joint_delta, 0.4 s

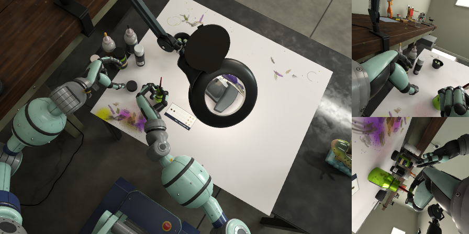R joints 58 4 -76 90 -14 -39 -17, 621 198 116, 99 8 -10, -7 100 1, 0, tips 18 36 107, 19 52 108, 7 45 64, -10 42 57. L joints 19 44 -4 124 28 -79 88, 577 325 113, 52 -48 -71, -67 -74 0, 57, tips 15 -11 124, 24 -83 125, 6 -83 125, -10 -40 66. Torso joints 263. Camera 311 -13 973, 28 12 -95, 55 -83 5

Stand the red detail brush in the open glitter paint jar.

R500500500500500500500504t500495500i500508500m500500505r500499504 L500500500500500500500501t500501500i500500500m500500500r500500500
